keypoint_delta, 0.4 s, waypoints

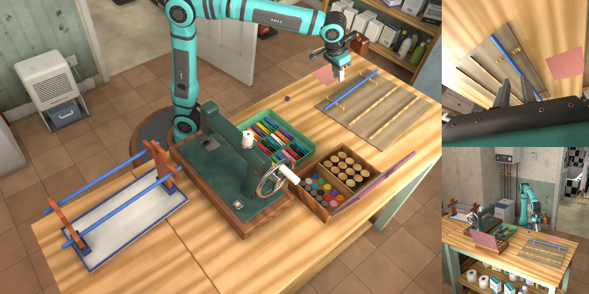R 467 869 1086, 33 94 -2, -35 15 92, 22. Camera 996, 0 77 64, 100 0 0

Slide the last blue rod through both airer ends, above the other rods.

R593560540515497531490499515
